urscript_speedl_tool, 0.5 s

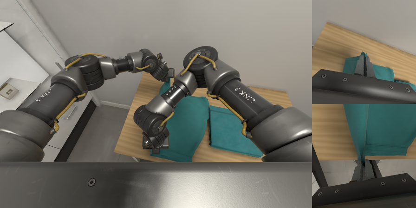R 0 630 139, 0 100 0, 100 0 0, 8. L 73 553 557, 29 75 60, 96 -20 -20, 4. Base. Head 0 58. Camera 757, 0 85 53, 100 0 0

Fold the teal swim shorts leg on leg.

speedl(in_tool([0.000, 0.000, 0.000, 0.00, 0.00, 0.00]), a=5) # right
rq_move(241) # right
speedl(in_tool([0.000, 0.002, 0.001, 0.00, 0.00, 0.00]), a=5) # left
rq_move(255) # left
set_base([0.000, 0.000, -0.219])
set_head([0.00, 0.00])
